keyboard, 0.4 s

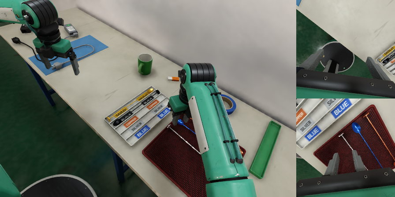R 151 493 338, -1 100 0, 94 1 33, 34. L -305 432 516, 0 100 0, 97 1 -22, 110. Camera 614, 5 75 66, 100 -7 0

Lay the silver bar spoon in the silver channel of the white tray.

R> d38 f1 s32 q16
